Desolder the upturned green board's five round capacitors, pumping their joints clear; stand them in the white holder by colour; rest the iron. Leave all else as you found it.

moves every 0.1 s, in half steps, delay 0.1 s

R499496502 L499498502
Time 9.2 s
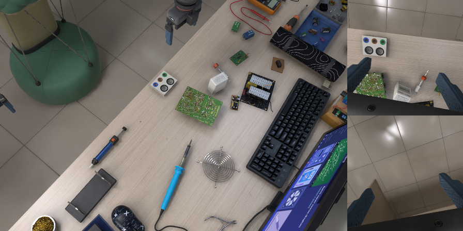C568 R380728332500600500569500572110e255690336 L522712413500600500569500572110e534675538

B502501500
B509503500
B517507500
B524510500
B528511500
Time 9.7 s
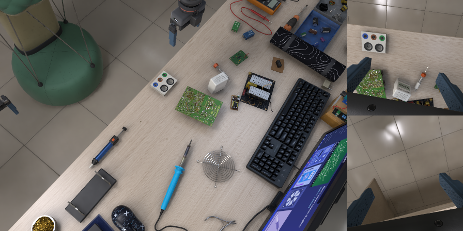C568 R385728330500600500569500572110e259690335 L527712411500600500569500572110e537675536

B530512500
L496492505 B530512500
B526510500
B520508500
B512505500
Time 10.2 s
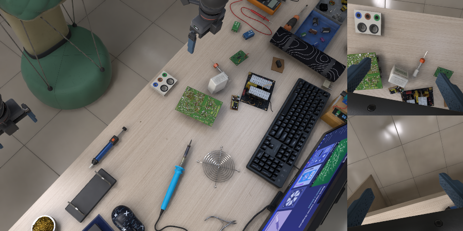C568 R399728324500600501569500572110e273690329 L541712405500600500569500572110e552675531

hold
R499496504
hold
hold
hold
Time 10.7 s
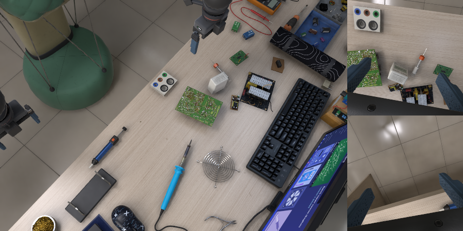C568 R401727324500600500569500572110e276690328 L543711405500600500569500572110e555675530

hold
hold
hold
R518496520510504491460
R546494538523508483460
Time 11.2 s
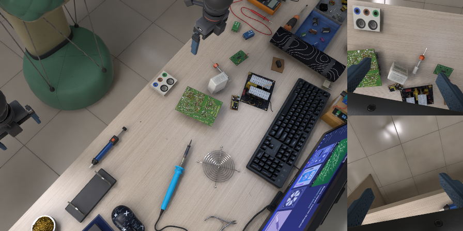C568 R401728324500600501569499572110e276690328 L543712405500600500569500572110e555675529

R577486562541514470460
R601472580554522462460 L501500503
R611456586562528459463e531512484
R610440579566532460500
R606424566569534463500
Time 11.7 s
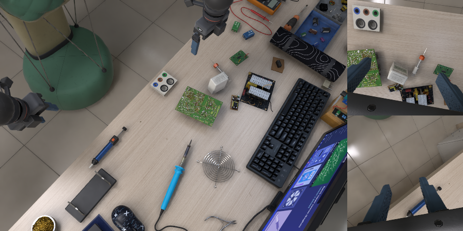C568 R423722341531587539573453549048e281693325 L543712405500600500569500572110e555675529

R600414552571536469500
R596404535572538471500
R591400520573540476500e528520489
R585398501575542481500e534522489
R579400487576540485500e532520488
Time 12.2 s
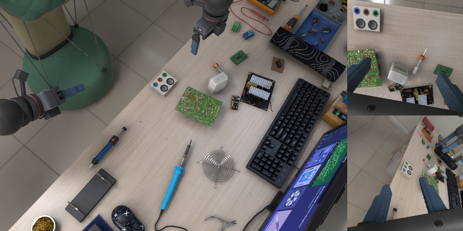C568 R448700351564543564564425485048e287697323 L543712405500600500569500572110e555675529

R574406467577540488500
R570412455576540490500
R563420440575540493500
R558430430576540496500
R553444419577538498500
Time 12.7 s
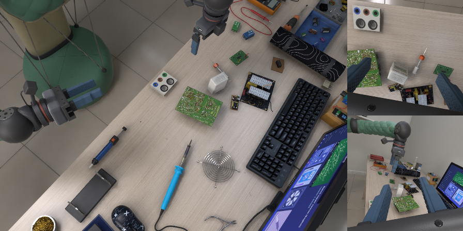C568 R466678339587498550543453423048e293701321 L543712405500600500569500572110e555675529

R549458413577536500500
R543474405576536502500
R540488404577536505500
R533504404576536507500
R529518402576536509500
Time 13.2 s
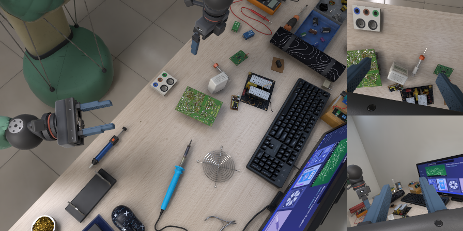C568 R478672316597480512515516403048e300706320 L543712405500600500569500572110e555675530

R525536403577538511500
R519548407576538513500e533490491
R510562414575538517500
R503572422572538518500
R497578433573538522500
